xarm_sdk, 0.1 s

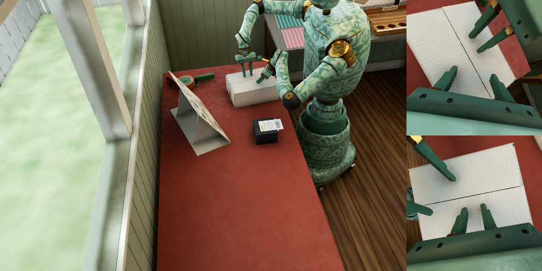R 474 -69 119, -4 42 -91, 99 11 1, 30. L 403 -22 126, 38 -45 -81, -58 -79 17, 75. Base. Camera 749 1659 1353, 2 -72 -70, -99 8 -11
right.set_servo_cartesian([473.8, -69.5, 119.4, 179.4, -24.7, 96.5])
right.set_gripper_position(231)
left.set_servo_cartesian([402.7, -21.7, 126.4, 168.1, -34.4, -29.6])
left.set_gripper_position(579)
base.move(0.0, 0.0, 0.0)

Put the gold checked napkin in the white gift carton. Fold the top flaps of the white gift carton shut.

right.set_servo_cartesian([475.4, -71.7, 113.2, 179.3, -24.2, 96.7])
right.set_gripper_position(232)
left.set_servo_cartesian([400.0, -26.9, 120.6, 167.7, -33.7, -28.8])
left.set_gripper_position(675)
base.move(0.2, -0.1, 0.0)
